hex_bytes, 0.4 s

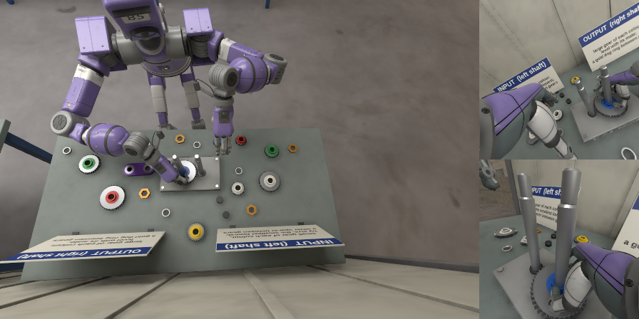R -175 903 277, 44 87 20, 43 -1 -90, 17, tips 19 23 109, 23 65 107, 6 45 62, -10 43 56. L -33 738 360, -8 100 0, -13 -1 99, 96, tips 15 12 123, 21 -106 124, 4 -106 125, -13 -107 122. Base. Camera 944, 6 93 35, 100 -6 0

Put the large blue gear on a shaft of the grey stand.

7D17D1798800800800CB17D56CE8878158EE87A800800800800800800800800800800800800000800800800800800800800800800800800800800800800
